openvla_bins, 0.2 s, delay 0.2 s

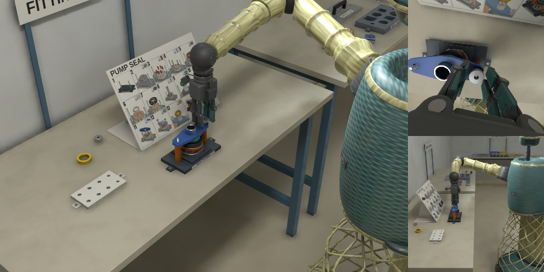R -2 -64 1785, 1 82 58, 77 -37 52, 37. Base. Camera 1112, 0 -81 -58

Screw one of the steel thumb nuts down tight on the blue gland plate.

128 129 128 128 64 82 85 128 128 128
